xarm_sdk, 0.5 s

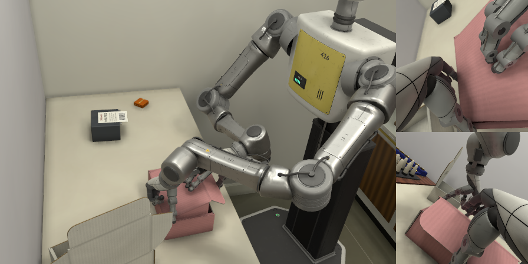R 539 63 103, 49 1 -87, 87 3 49, 104, tips 8 -16 131, 25 112 135, 7 113 135, -11 113 131. L 683 72 76, 3 21 -98, -17 96 20, 69, tips 9 9 133, 15 -105 136, 7 -47 80, -11 -44 71. Base. Camera 1072 908 1037, -41 -70 -58, -89 46 7
right.set_servo_cartesian([539.2, 63.3, 103.4, 150.9, 0.4, 91.8])
right.set_gripper_position(850)
right.move_thumb(7.9, -16.4, 130.8)
right.move_index(24.9, 112.0, 134.6)
right.move_middle(6.6, 112.8, 134.9)
right.move_ring(-11.3, 113.1, 131.0)
left.set_servo_cartesian([683.2, 72.3, 76.3, 168.5, 3.8, -170.7])
left.set_gripper_position(562)
left.move_thumb(9.0, 8.7, 132.7)
left.move_index(15.4, -105.0, 135.6)
left.move_middle(6.7, -47.2, 80.1)
left.move_ring(-10.9, -43.6, 71.3)
base.move(0.0, 0.0, 0.0)

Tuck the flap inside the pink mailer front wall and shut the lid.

right.set_servo_cartesian([563.2, 59.4, 112.4, 156.2, 0.3, 91.9])
right.set_gripper_position(743)
right.move_thumb(9.4, -3.3, 134.6)
right.move_index(24.9, 112.1, 134.6)
right.move_middle(6.4, 112.7, 134.8)
left.set_servo_cartesian([682.4, 72.1, 75.0, 168.7, 3.7, -170.9])
left.set_gripper_position(536)
left.move_thumb(8.8, 6.9, 132.8)
left.move_index(18.4, -102.3, 136.6)
left.move_ring(-10.9, -43.6, 71.4)
base.move(0.1, -0.1, 0.0)
